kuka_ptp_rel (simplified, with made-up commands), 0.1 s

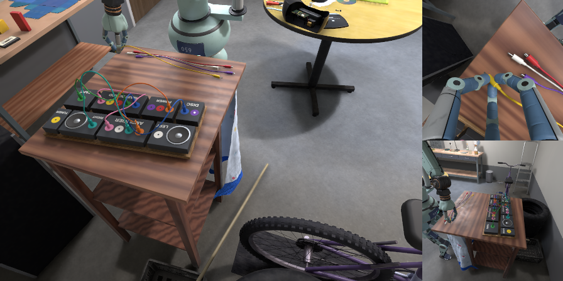R joints 25 9 126 -12 28 -113, 335 -206 932, 7 -21 -98, -14 97 -22, 10, tips 0 -14 145, 11 6 146, -11 5 146. Torso joints 245. Base. Camera 1146 456 1478, -60 -21 -77, -27 96 -5

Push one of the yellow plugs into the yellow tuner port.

PTP_REL {A1 1.50, A2 0.49, A3 -3.10, A4 6.59, A5 3.05, A6 -2.90}
GRIP(0.0)
